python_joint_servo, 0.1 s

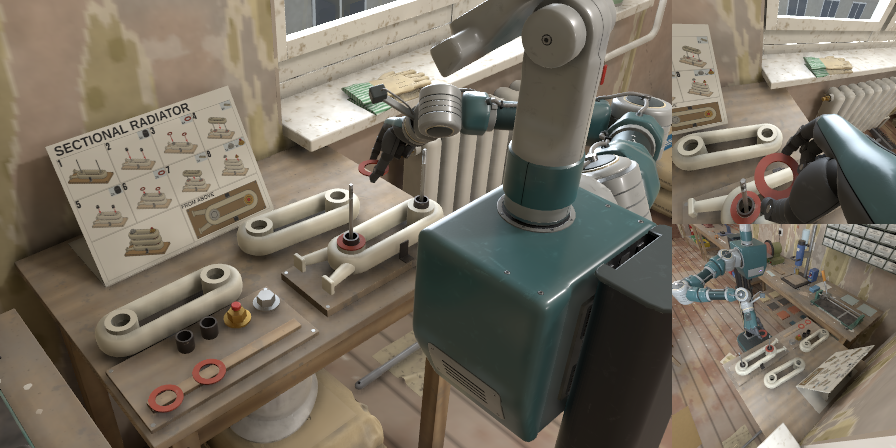R joints 61 69 -63 121 42 -74 105, 555 -245 231, 30 34 -89, 74 -67 0, 35, tips 15 11 125, 15 78 125, 6 45 67, -10 41 59, -21 41 53. Torso joints 732. Base. Camera -289 554 941, 62 -52 -59, -65 -76 -1
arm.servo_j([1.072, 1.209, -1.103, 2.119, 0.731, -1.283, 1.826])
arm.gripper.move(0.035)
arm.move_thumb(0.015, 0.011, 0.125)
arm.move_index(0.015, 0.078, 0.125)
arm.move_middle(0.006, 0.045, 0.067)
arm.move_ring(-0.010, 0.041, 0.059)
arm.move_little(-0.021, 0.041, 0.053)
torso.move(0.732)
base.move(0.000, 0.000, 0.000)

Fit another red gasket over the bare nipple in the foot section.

arm.servo_j([1.038, 1.298, -1.081, 2.057, 0.756, -1.191, 1.784])
arm.gripper.move(0.020)
arm.move_thumb(0.015, 0.017, 0.124)
arm.move_index(0.016, 0.073, 0.125)
